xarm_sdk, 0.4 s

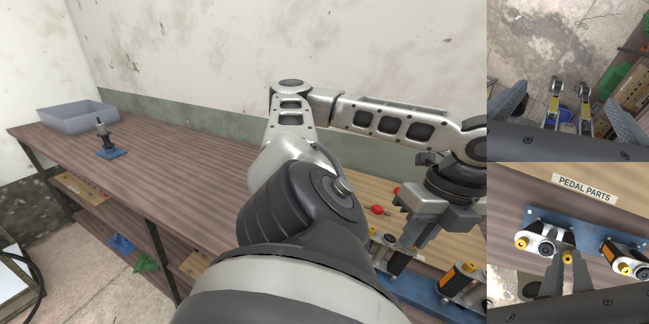R -182 -403 136, 0 0 -100, -97 -24 0, 14. L 452 109 357, 0 0 -100, 0 -100 0, 110. Base. Head -74 32. Camera 64 -87 457, 23 -82 -52, -96 -27 0
right.set_servo_cartesian([-182.3, -402.6, 135.7, -179.7, 0.2, -76.3])
right.set_gripper_position(105)
left.set_servo_cartesian([452.0, 108.8, 356.9, 180.0, 0.0, 0.1])
left.set_gripper_position(850)
base.move(0.0, 0.0, 0.0)
head.move(-74.4, 31.5)

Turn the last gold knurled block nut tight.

right.set_servo_cartesian([-182.2, -402.6, 135.7, -180.0, 0.0, -126.9])
right.set_gripper_position(59)
head.move(-74.3, 31.5)
